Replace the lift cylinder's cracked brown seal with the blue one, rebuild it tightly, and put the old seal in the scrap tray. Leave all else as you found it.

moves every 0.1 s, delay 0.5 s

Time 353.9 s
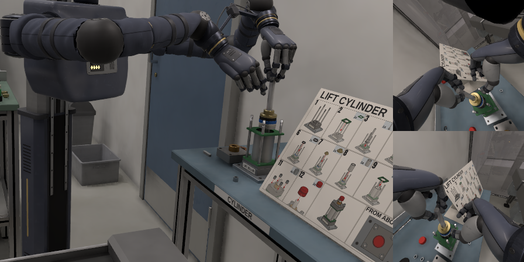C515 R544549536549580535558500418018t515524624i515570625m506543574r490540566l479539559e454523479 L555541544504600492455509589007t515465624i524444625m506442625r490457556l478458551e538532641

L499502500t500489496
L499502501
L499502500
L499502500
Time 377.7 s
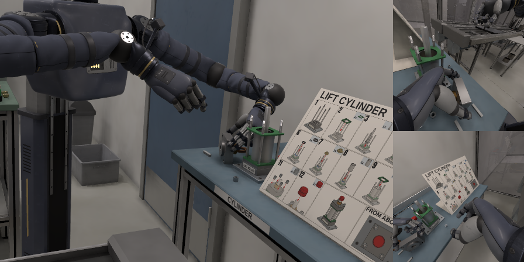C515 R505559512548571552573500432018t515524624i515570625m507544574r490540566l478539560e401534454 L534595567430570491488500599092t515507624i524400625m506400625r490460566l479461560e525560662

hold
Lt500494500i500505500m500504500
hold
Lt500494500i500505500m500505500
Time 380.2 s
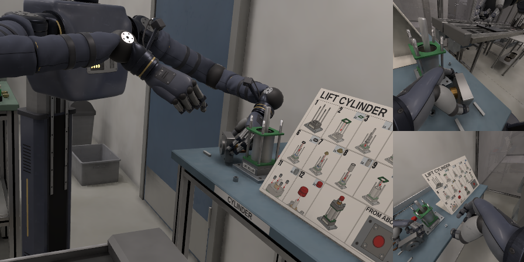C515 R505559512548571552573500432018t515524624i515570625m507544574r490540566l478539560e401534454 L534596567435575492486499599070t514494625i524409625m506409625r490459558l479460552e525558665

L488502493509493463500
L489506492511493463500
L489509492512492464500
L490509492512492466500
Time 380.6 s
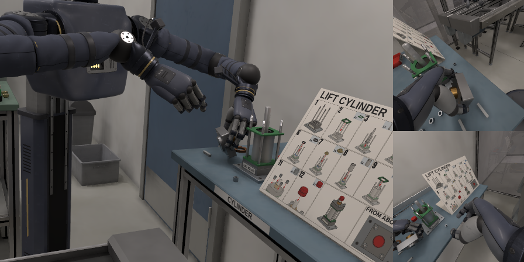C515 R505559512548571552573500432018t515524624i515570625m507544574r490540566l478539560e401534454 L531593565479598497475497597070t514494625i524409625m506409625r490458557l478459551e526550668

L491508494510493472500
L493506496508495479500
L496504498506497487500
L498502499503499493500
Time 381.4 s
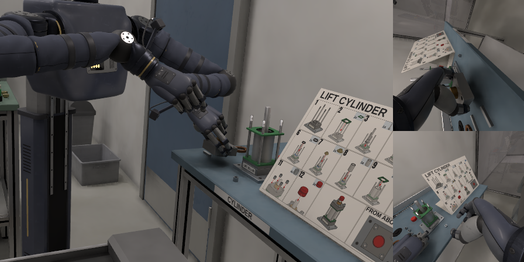C515 R505559512548571552573500432018t515524624i515570625m507544574r490540566l478539560e401534454 L526598561559575529455500590070t516494625i524409625m507409625r490458556l478459551e530564636

hold
L500504500t501458491
L500508501
L499509501
L499508500
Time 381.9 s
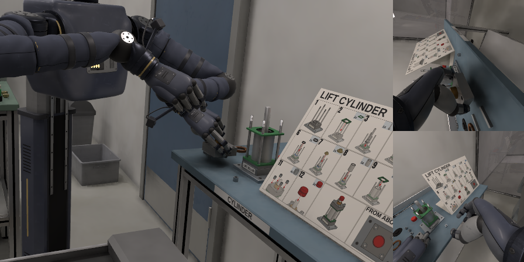C515 R505559512548571552573500432018t515524624i515570625m507544574r490540566l478539560e401534454 L526598560563571532455501589070t516494625i524409625m507409625r490458556l478459551e530565633

L499506499500500500500
L499504500
L499502500
L500501500
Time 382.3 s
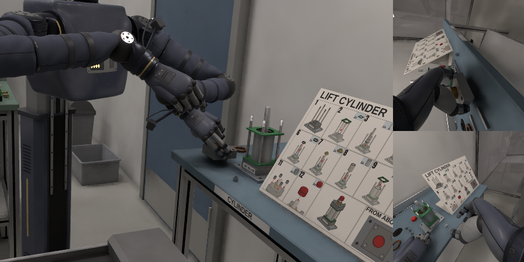C515 R505559512548571552573500432018t515524624i515570625m507544574r490540566l478539560e401534454 L526601561563571532455500589070t516494625i524409625m507409625r490458556l478459551e529566634

Lt500458491i499523499
hold
hold
L500500501t500478498i499512500m499511499
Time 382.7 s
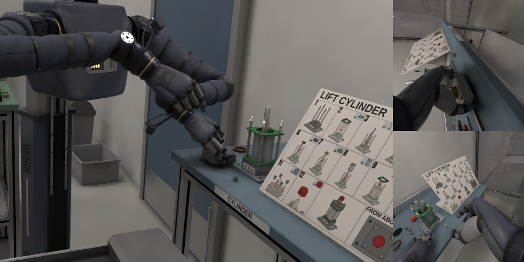C515 R505559512548571552573500432018t515524624i515570625m507544574r490540566l478539560e401534454 L526604560563571532455500589070t516494625i524409625m507409625r490458556l478459551e529567634

Lt501500500i499500500m500501500
Lt501501500i500498500m500499500
L499500500t500502500i500497500m500497500
Lt500503500i500497500m500496500
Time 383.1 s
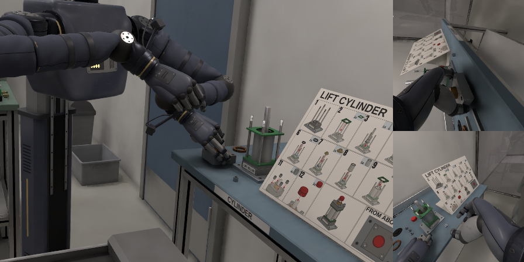C515 R505559512548571552573500432018t515524624i515570625m507544574r490540566l478539560e401534454 L526604560563571532455500589070t515494625i524409625m507409625r490458556l478459551e529567634

Lt500510499i500493500m500492500r500501502l500501501
Lt500511499m500492500r501503503l501503503
Lt500507500i500497500m500497500r500502506l501502505
Lr500501504
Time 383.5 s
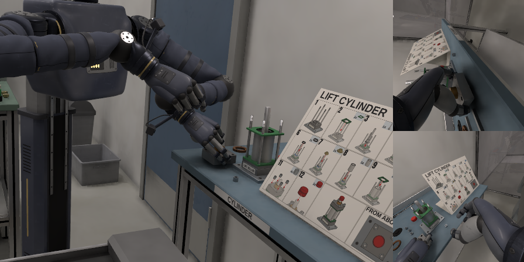C515 R505559512548571552573500432018t515524624i515570625m507544574r490540566l478539560e401534454 L526604560563571532455500589075t516497625i524407625m507407625r490458556l478459551e528567634

Lt500499501r500500503
Lr500500502l500500502
Lr500500502
Lr500500502l500500502
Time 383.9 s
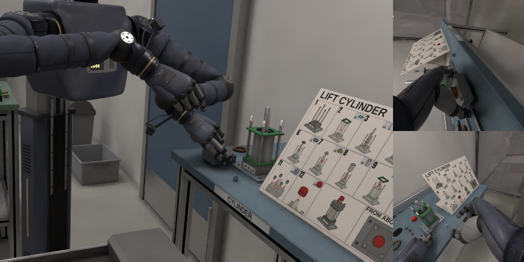C515 R505559512548571552573500432018t515524624i515570625m507544574r490540566l478539560e401534454 L526604560563571532455500589093t515507624i524400625m507399625r490460559l479461554e528567634

Lr500500502
L501498500498500504500r500500502l501500502
L502496500495500511500
L503495501492500518500e503490524
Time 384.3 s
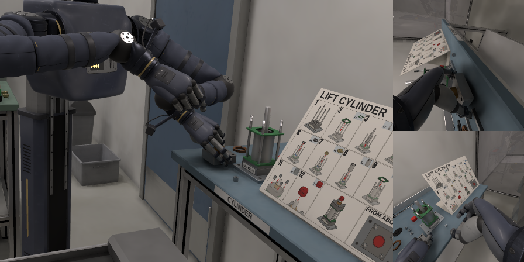C515 R505559512548571552573500432018t515524624i515570625m507544574r490540566l478539560e401534454 L526604560563571532455500589091t515506625i524400625m507400625r490460563l478461557e528567634

L504496502489500524500e503486534
L504496502487500527500
L504497503487500528500
L505498502488500526500
L505500502489500521500
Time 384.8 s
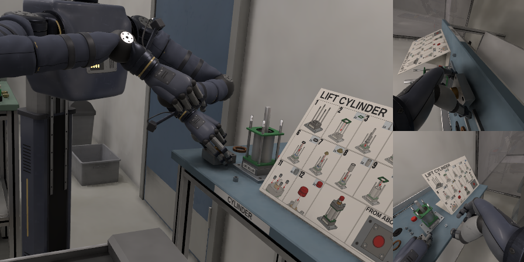C515 R505559512548571552573500432018t515524624i515570625m507544574r490540566l478539560e401534454 L526603560555579528455500589091t515506625i524400625m507400625r490460566l479461559e529565640

L503501501492500515500
L502501501496500509500
L501500501498500505500
hold
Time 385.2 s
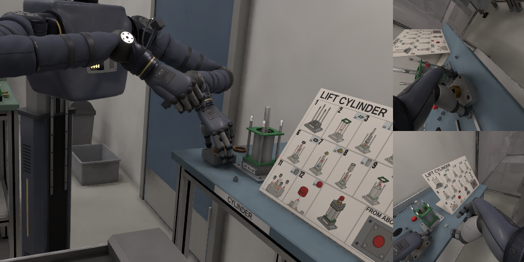C515 R505559512548571552573500432018t515524624i515570625m507544574r490540566l478539560e401534454 L526603560525596513455499589091t515506625i524400625m507400625r490460566l479461560e528561653

L500500500
hold
hold
hold
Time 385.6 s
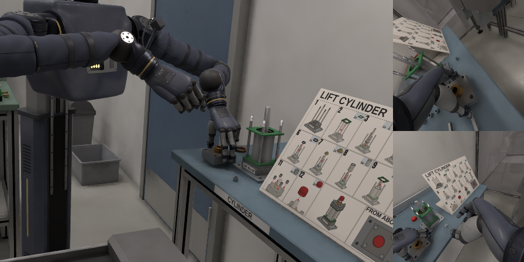C515 R505559512548571552573500432018t515524624i515570625m507544574r490540566l478539560e401534454 L527603561501600501455500589091t515506625i524400625m507400625r490460566l479461560e526558662

hold
L501500501
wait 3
Lt500497500i499505500m500505500
hold
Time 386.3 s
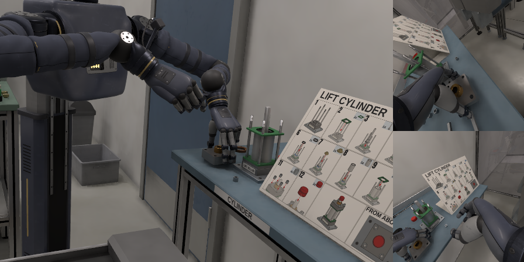C515 R505559512548571552573500432018t515524624i515570625m507544574r490540566l478539560e401534454 L527603561500600500455500589091t515506625i524400625m507400625r490460566l479461560e526558663

Li500505500m500505500
Lt499497499i500505500m500505500
Li500505500m500505500
Lt500497500i500505500m500505500
Lt500495500i500499500m499500500
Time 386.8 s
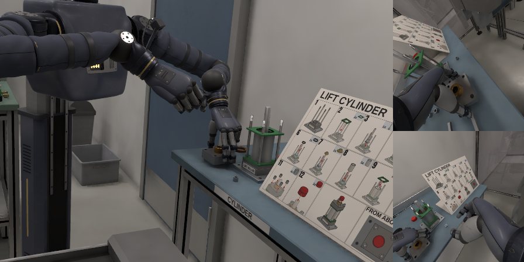C515 R505559512548571552573500432018t515524624i515570625m507544574r490540566l478539560e401534454 L527603561500600500455500589086t516504625i524404626m507403625r490460566l479461560e526558663

Lt500495500m500499500
hold
Lt500493501i500505501m500505500
Lt501477499i499514500m500513498r500499498l500500498
Lt502461495i499521499m499520497r500500497l500500497
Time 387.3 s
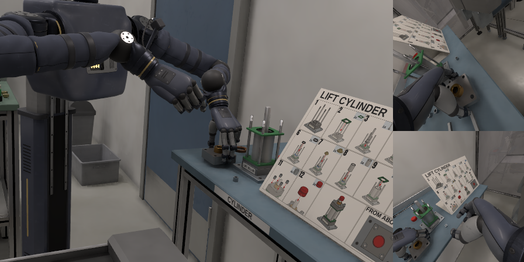C515 R505559512548571552573500432018t515524624i515570625m507544574r490540566l478539560e401534454 L527603561500600500455500589076t515500624i524410625m507409625r490460566l479461560e526558663

Lt503457493i499521499m499521497l501500497
Lt503456492i499522498m499522496r500500497l501499497
Lr500500497
Ll500500498
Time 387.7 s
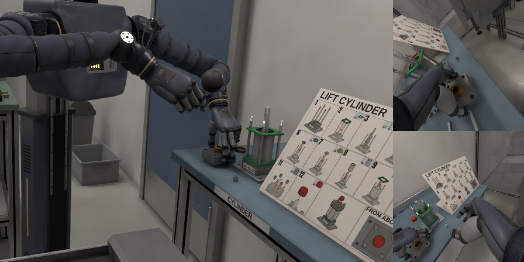C515 R505559512548571552573500432018t515524624i515570625m507544574r490540566l478539560e401534454 L527603561500600500455500589073t515497625i524409626m506409625r490460566l479461560e526558663

Lr500500497l500500498
L500495500
L500486500r500499497l500499498
L500471500
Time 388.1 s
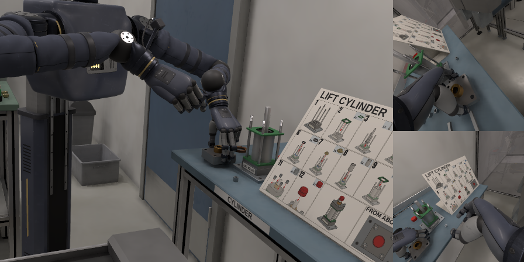C515 R505559512548571552573500432018t515524624i515570625m507544574r490540566l478539560e401534454 L527603561500600500455500589070t515495625i524411626m506411625r490460562l479461556e526558663

L499456500
L499448500r500499499l500499499
L499447500e510476493
L500448499
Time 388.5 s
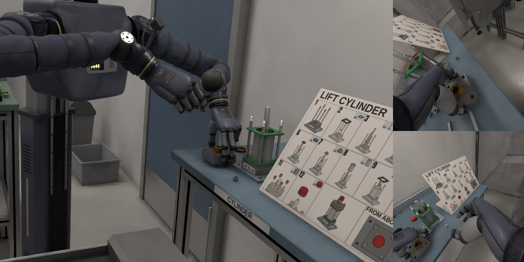C515 R505559512548571552573500432018t515524624i515570625m507544574r490540566l478539560e401534454 L527603561499600500455499589070t515495625i524411626m506411625r490460559l479460554e526557663

L500448499r499499499l500499499
L503449497
L510452494
L521462487
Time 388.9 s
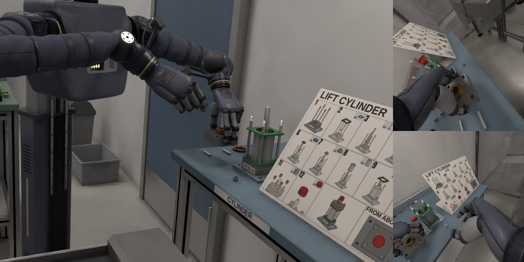C515 R505559512548571552573500432018t515524624i515570625m507544574r490540566l478539560e401534454 L527586561500600500455500589070t515495625i524411626m506411625r490459557l479459552e529552662

L533476479500499500500
L540487474
L542492472
L538495475
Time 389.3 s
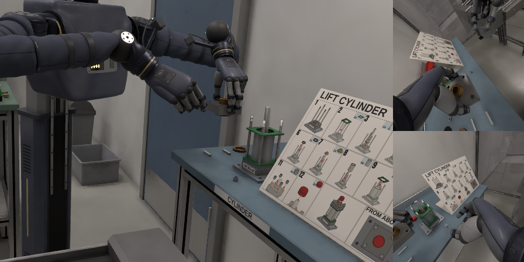C515 R505559512548571552573500432018t515524624i515570625m507544574r490540566l478539560e401534454 L527564560500600500455500589070t515495625i524411626m506411625r490458556l478458551e533542657

L531496480
L521498487
L510502494
L502504498
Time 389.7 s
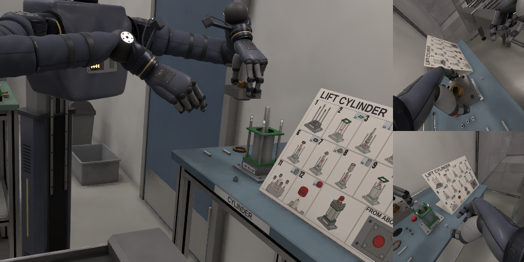C515 R505559512548571552573500432018t515524624i515570625m507544574r490540566l478539560e401534454 L543552551499600500454499589070t515495625i524411626m506411625r490458556l478458551e537538644

hold
hold
hold
hold
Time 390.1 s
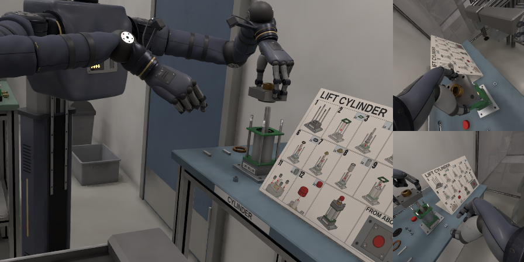C515 R505559512548571552573500432018t515524624i515570625m507544574r490540566l478539560e401534454 L554552544499600500454499589070t515495625i524411626m506411625r490458556l478458551e538537638

Lt502457491i498522498m500521496r500499500
hold
hold
L500501500
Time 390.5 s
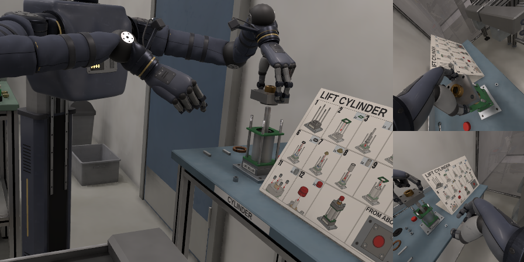C515 R505559512548571552573500432018t515524624i515570625m507544574r490540566l478539560e401534454 L555553544500600500454500589070t515495625i523411625m506411625r490457556l478458551e538538638

L500503500
L500504500e500499503
L499504500
L499504500
L499504501
L500503501
L500502500
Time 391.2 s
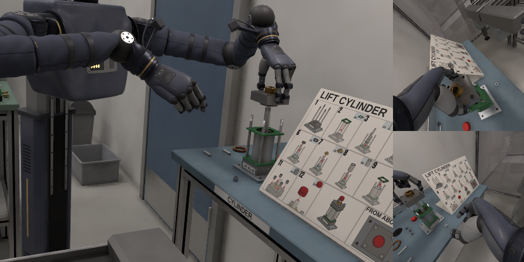C515 R505559512548571552573500432018t515524624i515570625m507544574r490540566l478539560e401534454 L555554544500600500454500589070t515495625i523411625m507411625r490457556l478458551e537538638

hold
hold
hold
hold
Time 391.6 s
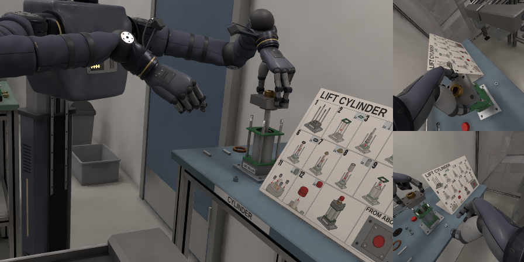C515 R505559512548571552573500432018t515524624i515570625m507544574r490540566l478539560e401534454 L555556544500600500454500589070t515495625i523411625m507411625r490457556l478458551e537539639

L499505500
L499512500
L500514501
L500511501
L499509500
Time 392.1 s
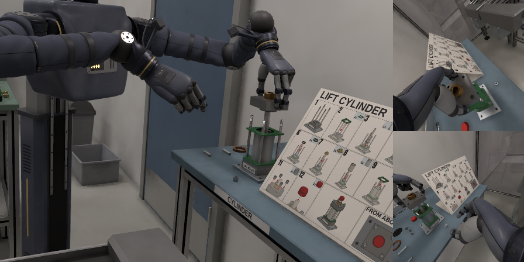C515 R505559512548571552573500432018t515524624i515570625m507544574r490540566l478539560e401534454 L555557544500600500454500589070t515495625i523411625m507411625r490457556l478458551e537539640

L499507500
L500507500
L500508501
L500509501
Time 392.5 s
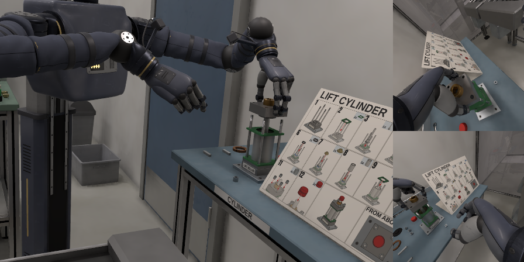C515 R505559512548571552573500432018t515524624i515570625m507544574r490540566l478539560e401534454 L555562544500600500454500589070t515495625i523411625m507411625r490457556l478458551e537541640

L499508500
L499508500
L500508500
L500507500
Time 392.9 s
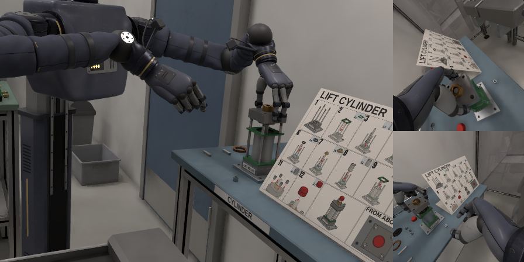C515 R505559512548571552573500432018t515524624i515570625m507544574r490540566l478539560e401534454 L555567544500600500454500589070t515495625i523411625m507411625r490457556l478458551e536544641

L499505500
L499504500
L500503500
hold
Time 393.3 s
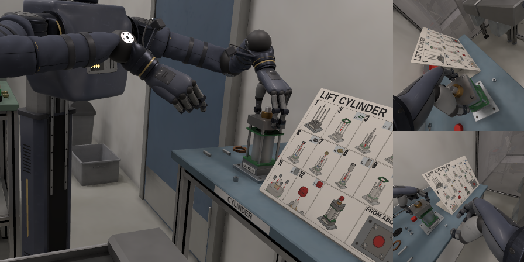C515 R505559512548571552573500432018t515524624i515570625m507544574r490540566l478539560e401534454 L555572544500600500454500589070t515495625i523411625m507411625r490457556l478458551e536546642

hold
Rt500503499i500496499 L500501501t501478499i499511500m500511499
Rt501517496i502483496m500500498r500500498l501500498 Lt501500500i500501500m500501500
Rt500504499i500496499m499500500r500500501l501500500 Lt500502500i500499500m500499500
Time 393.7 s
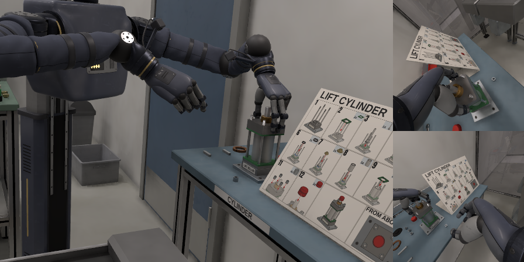C515 R505559512548571552573500432018t515524624i515570625m507544574r490540566l478539560e401534454 L555574544500600500454500589070t515495625i523411625m507411625r490457556l478458551e535547642

Rt501516495i502485495m500500498r500500499l500500499 Lt500502500i500497500m500497500
Rt500494502i499507502m500500501r500500501l500500501 L499501500t500503500i500496500m500496500
Rt501504499i501495499m500500499r500500499l500500499 Lt500508500i500492500m500492500r500501502l500501501
Rt499490503i498510503m500500502r500500501l500500501 L500500500t500508500i500492500m500492500r500500504l501503503
Rt499494502i499506502 Lt500505500i500496500m500496500r500502506l500502504
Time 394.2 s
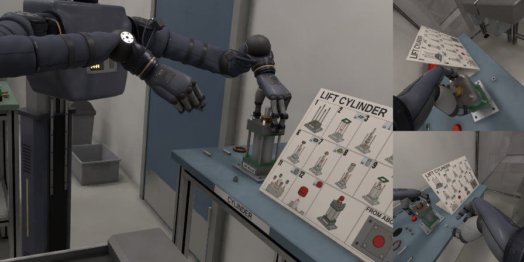C515 R505559512548571552573500432002t516534622i516559623m506544573r490540565l479539559e401534454 L555574544500600500454500589073t515498624i523410625m507409625r490457556l478458551e535547642

Lt500501500r500501503l501501506
Lt500499500r500503504l501501505
Lr500502503
Lr500501503l500500502
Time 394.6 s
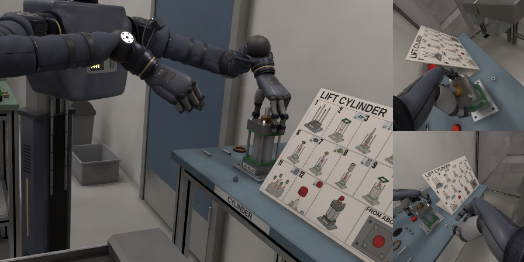C515 R505559512548571552573500432002t516534622i516559623m506544573r490540565l479539559e401534454 L555574544500600500454500589089t515505624i524401625m507402625r490458558l478459552e535547642

R504505502498499501500 L500493500
R511513505494496504500 L500480500r500499502
R520522508490493506500 L501466502
R527529510487491508500 L503457506
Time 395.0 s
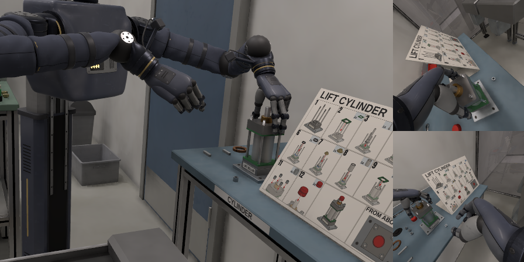C515 R505559512548571552573500432011t515528624i515565626m506544575r490540566l478539560e401534454 L555574544500600500454500589090t515506624i524401626m507401625r490460563l479461558e535547642

R529533512486489509500 L507464519e502480510
R530534513485489509500 L513482536
R530534513485490509500e547498516 L516495548
R530533514485490510500 L518499552
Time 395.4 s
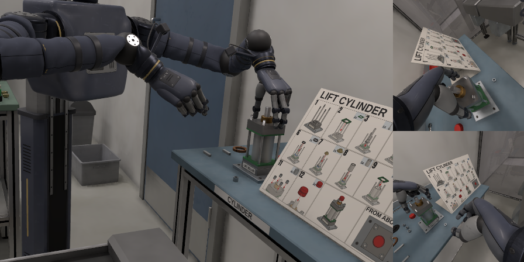C515 R509564514542577548577498436011t515528624i515565626m506544575r490540566l478539560e408535455 L555566544500600500454500589090t515506624i524401626m507401625r490460566l478461559e536544641

R530533513485489509500 L518499551
R530535513485489509500 L518499549
R526532511487491508500 L516499544
R520526509489493506500 L513499537
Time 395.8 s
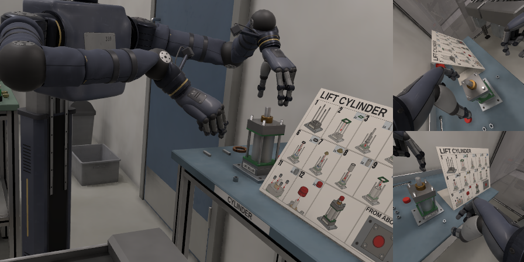C515 R522580519523591535587496451011t515528624i515565626m506544575r490540566l478539560e428535461 L560556558500600500454500589090t515506624i524401625m507401625r490460566l478461559e535539652

R512519506493495503500e518502515 L509500527
R505512502497498501500 L505499515
R501506499 L502500506
R499503499 L501500502
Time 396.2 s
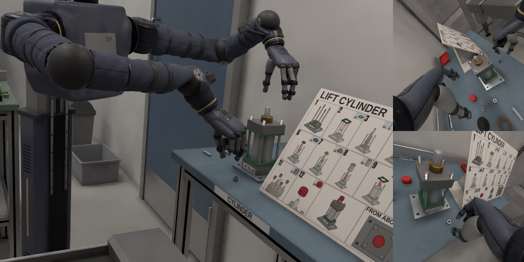C515 R532593524508598518593499464011t515528624i515565626m506544575r490540566l478539560e442536470 L566556577500600500454500589090t515506624i524401625m507401625r490460566l478461559e530538666

hold
hold
hold
hold
